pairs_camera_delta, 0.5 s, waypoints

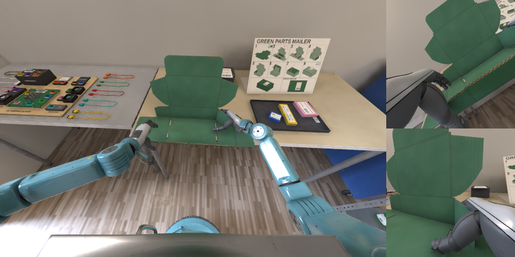R 117 -32 659, -74 26 62, 2 -91 41, 69, tips 25 6 124, 20 91 125, 4 89 125. L -174 39 577, 17 26 95, 0 96 -26, 88, tips 15 5 124, 21 -98 125, 4 -98 125. Base. Head 0 52. Camera 1317, 0 -62 -79

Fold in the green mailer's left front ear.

R: position x=-1 y=+5 z=+2 rotation rx=+3.3 ry=+0.7 rz=-0.6 grip=-3 thumb thumb_x=-10 thumb_y=+0 thumb_z=+0 index index_x=+1 index_y=-4 index_z=+1 middle middle_x=+0 middle_y=+0 middle_z=+0 | L: position x=+6 y=-54 z=+21 rotation rx=-1.8 ry=+4.8 rz=+5.0 grip=+1 thumb thumb_x=+0 thumb_y=+0 thumb_z=+0 index index_x=+0 index_y=+0 index_z=+0 middle middle_x=+0 middle_y=+0 middle_z=+0 | base forward=+0 left=+0 turn_left=+0.0
